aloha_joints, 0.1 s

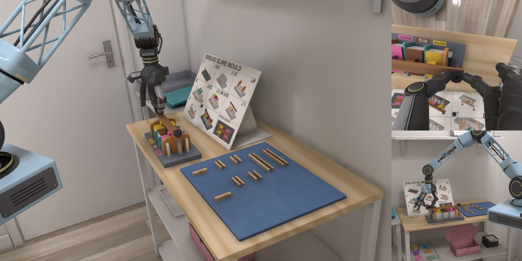R joints 17 47 37 94 -35 50 -29, 767 102 127, 0 0 -100, 46 89 0, 23, tips 0 -24 175, 30 96 176, 0 22 178, -30 103 172. Torso joints 495. Camera -215 -858 633, 71 57 -42, 58 -81 -11
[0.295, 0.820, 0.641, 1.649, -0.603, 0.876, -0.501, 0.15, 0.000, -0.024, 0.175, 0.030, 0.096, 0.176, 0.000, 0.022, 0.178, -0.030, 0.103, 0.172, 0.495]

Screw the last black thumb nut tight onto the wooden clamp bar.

[0.233, 0.790, 0.542, 1.645, -0.509, 0.848, -0.126, 0.06, 0.000, -0.009, 0.169, 0.030, 0.095, 0.176, 0.000, -0.003, 0.168, -0.030, 0.097, 0.175, 0.495]
